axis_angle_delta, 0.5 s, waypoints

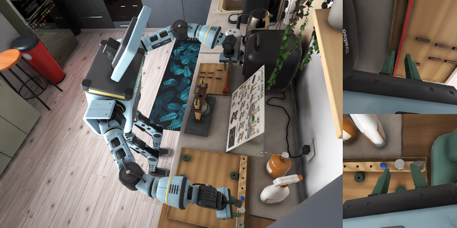R 654 -580 1026, 57 3 -82, 8 -100 2, 46. L 644 307 972, 0 -2 -100, -99 14 0, 24. Base. Camera 570 -783 2028, -21 55 -81, 98 12 -17

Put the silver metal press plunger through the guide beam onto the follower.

right position: 2.0 0.3 -3.1; rotation: 0.71 -0.02 0.71 0.7
left position: 0.0 0.0 0.0
